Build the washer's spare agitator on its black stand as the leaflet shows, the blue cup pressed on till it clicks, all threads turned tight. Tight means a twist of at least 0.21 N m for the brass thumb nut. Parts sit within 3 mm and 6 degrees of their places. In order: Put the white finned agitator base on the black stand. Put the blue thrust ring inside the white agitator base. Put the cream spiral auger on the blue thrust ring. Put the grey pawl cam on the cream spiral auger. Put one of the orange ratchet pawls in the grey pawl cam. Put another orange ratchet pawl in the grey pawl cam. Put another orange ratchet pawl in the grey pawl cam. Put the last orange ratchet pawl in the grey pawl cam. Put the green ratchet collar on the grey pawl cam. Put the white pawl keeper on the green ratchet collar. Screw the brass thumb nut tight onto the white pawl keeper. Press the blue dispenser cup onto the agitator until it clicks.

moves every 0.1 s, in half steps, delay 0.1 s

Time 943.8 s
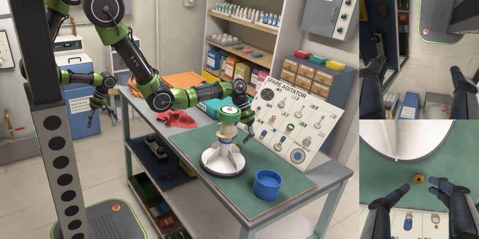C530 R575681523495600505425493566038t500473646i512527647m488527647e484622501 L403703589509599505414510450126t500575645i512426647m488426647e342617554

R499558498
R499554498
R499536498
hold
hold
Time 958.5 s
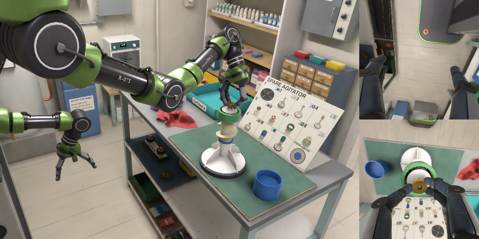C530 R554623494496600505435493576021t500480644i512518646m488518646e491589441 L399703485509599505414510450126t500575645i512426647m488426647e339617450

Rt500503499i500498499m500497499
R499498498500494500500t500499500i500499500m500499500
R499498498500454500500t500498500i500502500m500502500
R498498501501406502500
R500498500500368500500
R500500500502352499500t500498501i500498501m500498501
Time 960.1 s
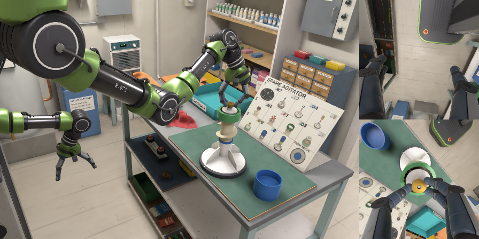C530 R553623495492600503404492526022t500479645i512518646m488516646e488597436 L399703485509599505414510450126t500575645i512426647m488426647e339617450

R499498494496610497500t500502500i500499500m500499500
R497498495497556499500t500499500i500501500m500501500
R498498496499478498500t500498500i500502500m500502500
R499498498500414500500
R500498500500372500500
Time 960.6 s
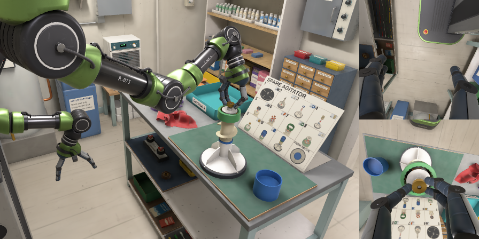C530 R553623494494600504421493561025t500477645i512520647m488518646e489592439 L399703485509599505414510450126t500575645i512426647m488426647e339617450

R500498500500352500500t500503501i500497500m500499501
R502498499502346499500
R502498499501352497500t500502499i500498499m500499500
R502498499503390496500t500504498i500497499m500497499
R500496500503444496500t500506497i500493497m500495498
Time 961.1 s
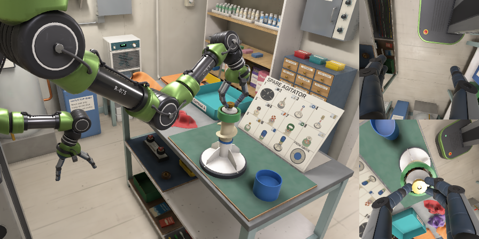C530 R553623495492600497404492474023t500478645i512519647m488518647e487600433 L399703485509599505414510450126t500575645i512426647m488426647e339617450

R501498497502520499500
R500498496500586500500t500506498i500491497m500494498
R500498496500630500500t500503500i500494499m500496499
R500498496499650498500
R499496494499656498500t500504499
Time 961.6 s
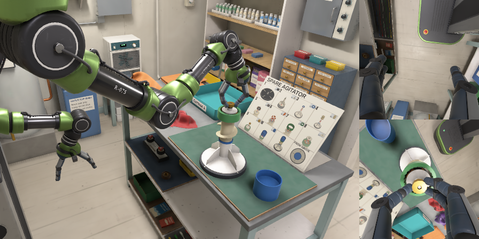C530 R553623494492600500400492505021t500479645i512518646m488516646e487599434 L399703485509599505414510450126t500575645i512426647m488426647e339617450

R499496494498650496500t500504499i500496499m500497499
R499498494498610496500t500502499i500499499m500499499
R500498496499556498500t500499500i500501500m500501500
R499498498500478500500t500498500i500502500m500502500
R499498498500414500500t500498500i500502500m500502500
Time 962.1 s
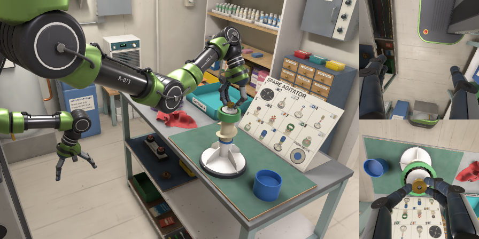C530 R554623494495600505430493571023t500478645i512519647m488518646e490590440 L399703485509599505414510450126t500575645i512426647m488426647e339617450

R500498500500370500500
R500498500499352498500i500499500
R500498500501346497500t500503499i500497499m500498499
R500498500501352497500t500506499i500494499m500495499
R502498499501390497500t500508498i500493498m500493498
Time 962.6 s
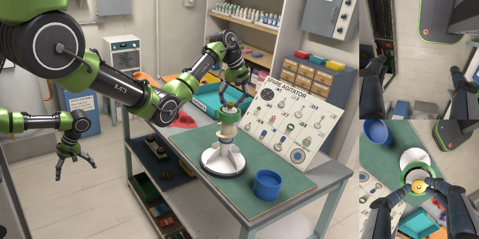C530 R553623495492600498402492483024t500478645i512518646m488518646e487600433 L399703485509599505414510450126t500575645i512426647m488426647e339617450

R502496499501444497500
R501498497502522499500t500507498i500494498
R500498496502586499500i500493498
R500498496502630499500m500494498
R500498496499648498500i500494498
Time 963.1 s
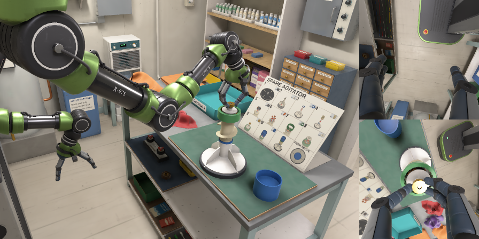C530 R553623494492600499401492485021t500480644i512518646m488517646e487600433 L399703485509599505414510450126t500575645i512426647m488426647e339617450

R497496495499656498500
R497496495499650498500t500504499i500496499m500496499
R497496495499610498500t500502500i500499500m500499500
R498498496497556499500t500499500i500501500m500501500
R499498498497478499500t500498500i500502500m500502500
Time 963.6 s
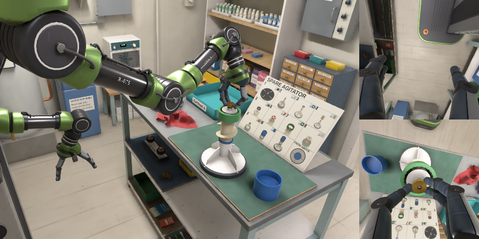C530 R554623494495600506432492573022t500479645i512518646m488518646e490590440 L399703485509599505414510450126t500575645i512426647m488426647e339617450

R499498498500414500500
R500498500500370500500
R502498499500352500500t500499501i500498501m500498501
R500498500501346497500t500502500i500498500m500499500
R502498499501352497500t500506499i500495499m500496499
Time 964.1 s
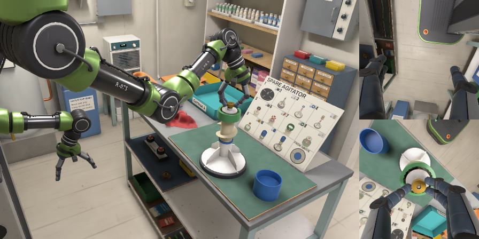C530 R553623495491600500400491504025t500476645i512519647m488518646e487598435 L399703485509599505414510450126t500575645i512426647m488426647e339617450

R502498499503392496500t500508497i500494497m500495498
R502498499503444496500
R500498496502520499500t500507498i500492497m500495498
R501498493500586500500t500505499i500491498m500495499
R501498493500630500500t500504499i500492498m500496499
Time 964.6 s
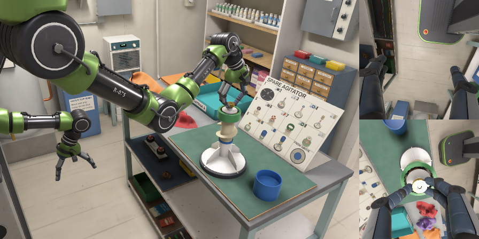C530 R553623495493600498405493468021t500480644i512519646m488517646e487601432 L399703485509599505414510450126t500575645i512426647m488426647e339617450

R499498494499650498500t500503500i500494499m500497500
R499498494499656498500t500505499i500494498m500497499
R498498492499648498500i500493498m500496499
R498498492498608496500t500508498
R499498494497562499500
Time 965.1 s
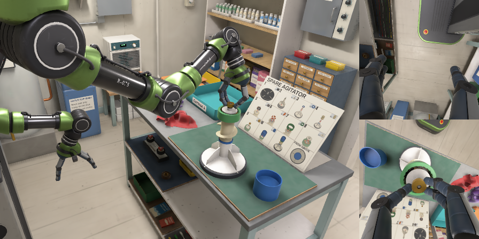C530 R554623494495600505427492568021t500479645i512518646m488516646e490591440 L399703485509599505414510450126t500575645i512426647m488426647e339617450

Rt500504499i500495499m500498500
R498498496500508500500t500505499i500494498m500497499
Ri500493498m500496499
Rt500506498i500492497m500495498
hold
Rt500503499i500496499m500498499
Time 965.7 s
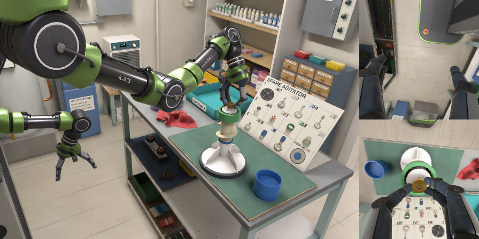C530 R554623494496600505435493576021t500479645i512518647m488516646e491589441 L399703485509599505414510450126t500575645i512426647m488426647e339617450

R498498496500500500500t500500501i500500501m500501500
R498498496500474500500t500498500i500502500m500502500
R499498498501428502500t500497500i500503500m500503500
R498500501501384502500
R500498500500358500500
R500498500501348497500t500504501i500496500m500498501
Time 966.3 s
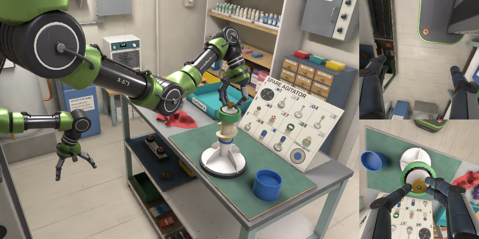C530 R553623494493600504416492554027t500476645i512521647m488519646e489593439 L399703485509599505414510450126t500575645i512426647m488426647e339617450

R502498499501344497500
R502498499503370496500t500501500i500498499m500501500
R502498499503414496500t500502498i500497498m500499499
R501498497504482498500t500505497i500494497m500496498
R500498496502556499500t500506497
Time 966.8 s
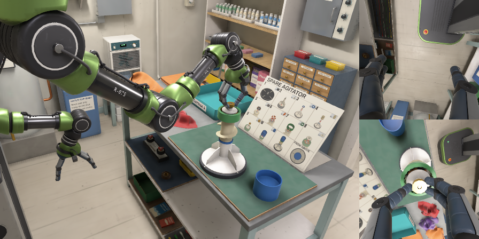C530 R554624495493600497408493461024t500478645i512519646m488519646e487601432 L399703485509599505414510450126t500575645i512426647m488426647e339617450

R500498496500610500500t500507498i500493498m500494498
R498496496500642500500t500506499
R498496496499654498500
R498496496499656498500i500495499
R498496496498632496500t500503499i500498499m500498499
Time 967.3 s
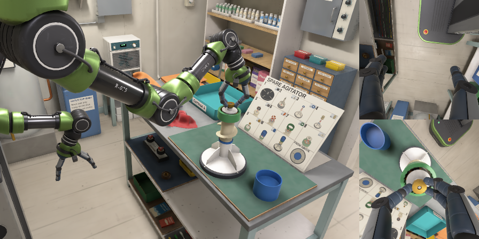C530 R553624494492600503404492527021t500480645i512517646m488517646e488597436 L399703485509599505414510450126t500575645i512426647m488426647e339617450

R498496496497586499500t500500499i500500499m500501500
R498496496497518499500t500499500i500502500m500502500
R499498498498444501500t500499500
R500498500500390500500
R500500500500360500500
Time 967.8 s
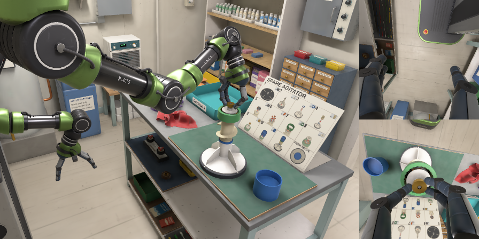C530 R554623494495600505426493567024t500478645i512519646m488519646e490591440 L399703485509599505414510450126t500575645i512426647m488426647e339617450

R500498500501348497500
R500498500501344497500t500503500i500498500m500498500
R502498499501370497500t500507498i500495499m500496499
R502498499501414497500t500508498i500494499m500495499
R501498497502482499500m500495499
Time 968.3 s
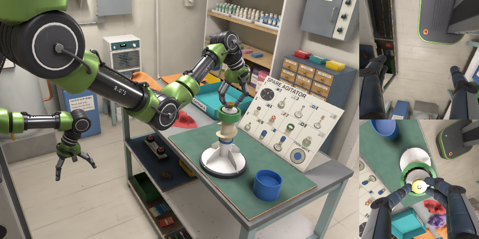C530 R553624495492600497404492474023t500478645i512519646m488518646e487600433 L399703485509599505414510450126t500575645i512426647m488426647e339617450

R499498494502556499500i500492498m500495499
R499498494500612500500t500504499i500493498
R499498494500642500500t500503499i500494498m500497499
R499498494499652498500t500504499i500495498
R499498494499656498500t500506498
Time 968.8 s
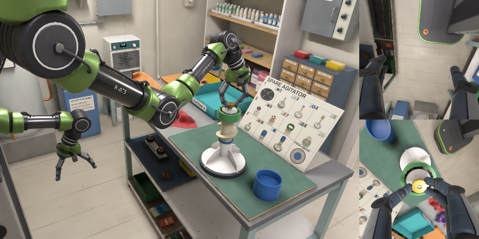C530 R554624495492600501401492506022t500479645i512518646m488517646e487598435 L399703485509599505414510450126t500575645i512426647m488426647e339617450

R498498492498632496500t500503500i500498500m500499500
R497498495496586497500t500501500i500500501m500500501
R498498496497516499500t500498500i500502500m500502500
R499498498500444500500
R499498498500390500500
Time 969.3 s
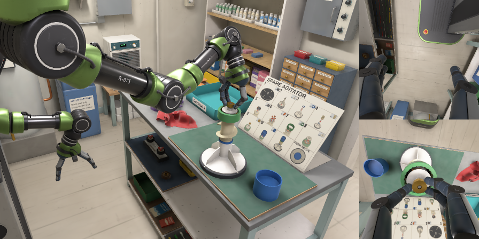C530 R554624494495600505432493573024t500478645i512519647m488518647e490590441 L399703485509599505414510450126t500575645i512426647m488426647e339617450

R499498498500360500500
R500498500501348497500t500503501i500497501m500498501
R501498502502344499500
R503498501503370496500t500501500i500499500m500500501
R502496499503414496500t500504498i500498498m500498499
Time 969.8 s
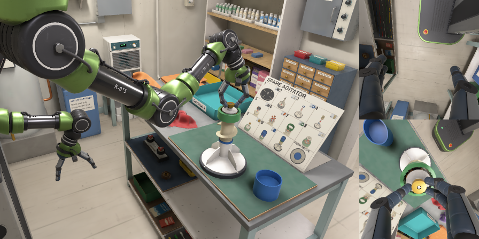C530 R553624495492600498402491482024t500478646i512519647m488517647e487600433 L399703485509599505414510450126t500575645i512426647m488426647e339617450

R501496497501482497500t500506497i500494497m500496498
R500498496502556499500
R500498496500610500500t500507498i500492498m500494498
R500496496500642500500
R497496495499652498500i500494498
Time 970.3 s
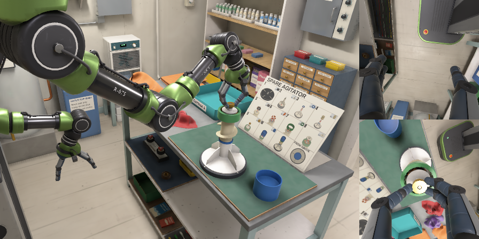C530 R554624494492600500400492495021t500480644i512519646m488517646e487598435 L399703485509599505414510450126t500575645i512426647m488426647e339617450

R497496495499656498500
R497496495498632496500t500503499i500497499m500498499
R497496495499586498500t500501500i500501500m500501500
R498496496497518499500t500499500i500502500m500502500
R499498498500444500500t500498500i500502500m500502500
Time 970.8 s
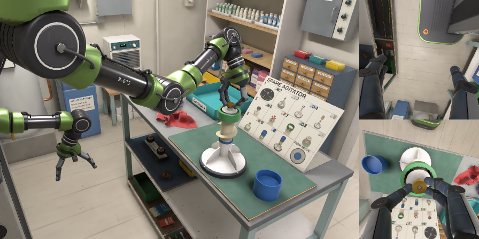C530 R554624494495600506432493573022t500479645i512519646m488517646e490590440 L399703485509599505414510450126t500575645i512426647m488426647e339617450

R500498500500390500500
R500500500500360500500
R500498500499348498500
R500498500501344497500t500504499i500497499m500497499
R502498499503370496500t500507499i500495499m500495499
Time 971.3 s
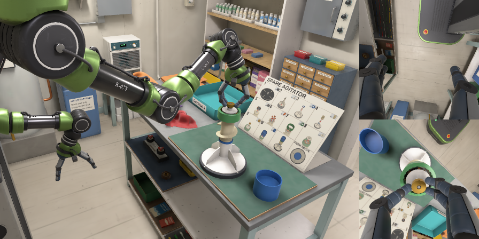C530 R553624495492600500400492504026t500477645i512521646m488519646e487599434 L399703485509599505414510450126t500575645i512426647m488426647e339617450

R502498499503414496500t500508498i500494498m500494498
R501498497502482499500i500495499m500495499
R500498496500556500500i500494498m500494498
R500498496500610500500
R500498496500642500500t500504499i500496499m500494499
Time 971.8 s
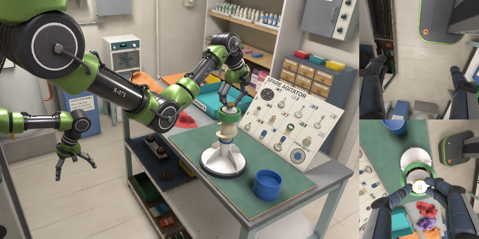C530 R554624495493600497405492469021t500480644i512518646m488517646e487601432 L399703485509599505414510450126t500575645i512426647m488426647e339617450

R497498495499654498500t500503499i500497499m500496499
R497496495499656498500t500504499m500496499
R497496495498632496500t500505499m500495499
R499496494496584497500t500507498i500496499m500495498
Rt500505499i500497500m500496499
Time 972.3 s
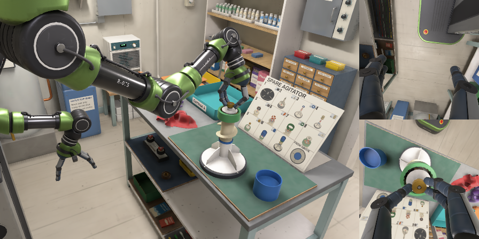C530 R554624494494600505423492563021t500479644i512518645m488517646e490592439 L399703485509599505414510450126t500575645i512426647m488426647e339617450

Rt500504499i500498500
R498496496500504500500
R498498496
hold
Rt500503499m500497499
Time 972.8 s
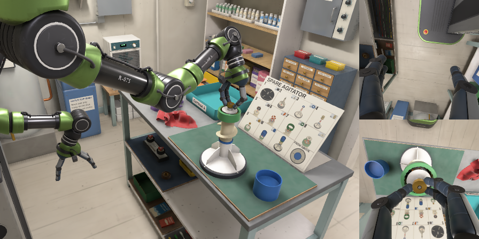C530 R554624494495600505435493575022t500479645i512518646m488517646e491589441 L399703485509599505414510450126t500575645i512426647m488426647e339617450

R498498496500502500500t500501500i500499500m500499500
R499498498500494500500t500499500i500501500m500501500
R499498498500454500500t500498500i500502500m500502500
R500500500500406500500
R500500500500370500500
R500498500502352499500t500499501i500497500m500498500
R500498500502346499500t500502500i500498500
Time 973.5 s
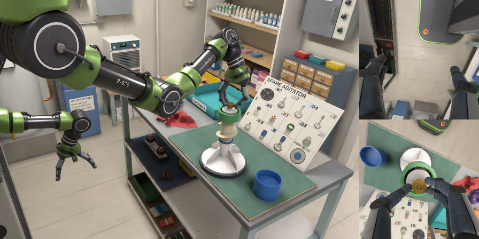C530 R554624494492600502407492535026t500477645i512520646m488519646e488596437 L399703485509599505414510450126t500575645i512426647m488426647e339617450

R500498500501352497500t500505499i500496499m500495499
R502498499503390496500t500508497i500495498m500494498
R501498497503444496500t500507498i500495498
R502498495502522499500t500506498i500492497m500494498
R501498493500586500500t500505499i500491498
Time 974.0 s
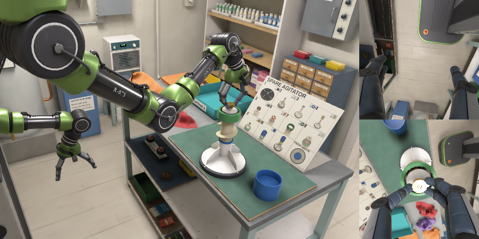C530 R553624495494600497409493460021t500480644i512519646m488516646e487601432 L399703485509599505414510450126t500575645i512426647m488426647e339617450

R499498494500630500500
R499498494499650498500i500493498
R499498494499656498500m500496499
R499498494499650498500t500505499i500495499m500497499
R499498494499610498500t500502500i500498500m500499500
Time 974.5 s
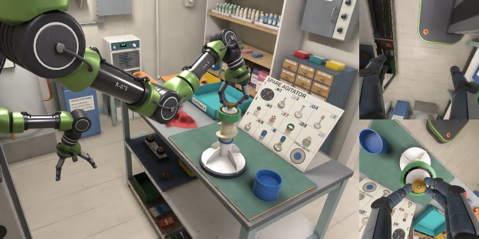C530 R554624495493600504412492547021t500479645i512518646m488515646e489593439 L399703485509599505414510450126t500575645i512426647m488426647e339617450

R497498495497554499500t500499500i500501500m500501500
R498498496497478499500t500498500i500502500m500502500
R499498498500414500500
R499498498500370500500
R499498498502352499500t500503501i500497500m500500501
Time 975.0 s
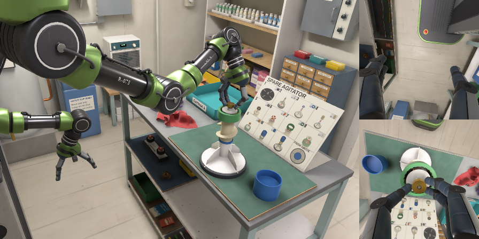C530 R553624494493600504416492554025t500477645i512520647m488517646e489594438 L399703485509599505414510450126t500575645i512426647m488426647e339617450

R500498500501346497500
R503498501501352497500t500501500i500498500m500499500
R501498502501390497500t500504498i500497499m500496499
R502496499503444496500t500507497i500494498m500494498
R501498497502520499500
